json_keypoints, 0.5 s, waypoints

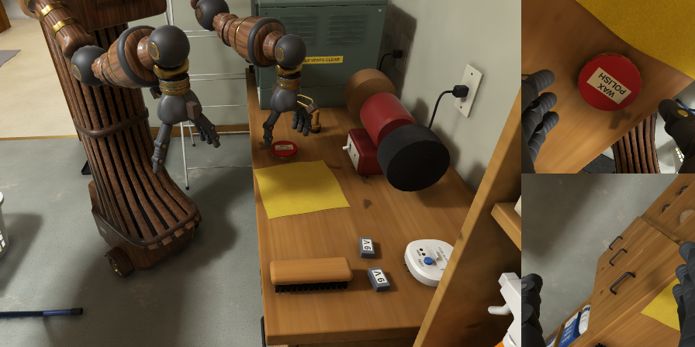R 635 -203 137, 0 0 -100, 0 100 0, 126, tips 0 -75 145, 23 74 147, 0 74 147, -23 74 147. L 682 98 64, -5 1 -100, -17 -99 0, 99, tips 0 59 145, 23 -58 146, 0 -58 146, -23 -58 146. Camera 1242 -628 600, -54 60 -59, 75 66 -1
{"right": {"points": [634.6, -203.3, 256.9, 634.5, -276.3, 136.9, 634.5, -130.2, 136.9], "thumb": [0.0, -75.3, 145.1], "index": [23.0, 73.6, 146.7], "middle": [0.0, 73.6, 146.7], "ring": [-23.0, 73.6, 146.7]}, "left": {"points": [688.0, 96.3, 183.7, 671.6, 38.8, 63.7, 692.1, 156.4, 64.0], "thumb": [0.0, 59.4, 145.1], "index": [23.0, -57.8, 146.5], "middle": [0.0, -57.8, 146.5], "ring": [-23.0, -57.8, 146.5]}}

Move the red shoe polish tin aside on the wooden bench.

{"right": {"points": [634.6, -203.3, 256.8, 634.6, -276.4, 136.8, 634.6, -130.3, 136.8]}, "left": {"points": [689.9, 95.3, 141.9, 672.6, 36.9, 22.4, 693.2, 155.0, 21.8], "thumb": [0.0, 59.8, 145.0], "index": [23.0, -58.1, 146.4], "middle": [0.0, -58.1, 146.4], "ring": [-23.0, -58.1, 146.4]}}
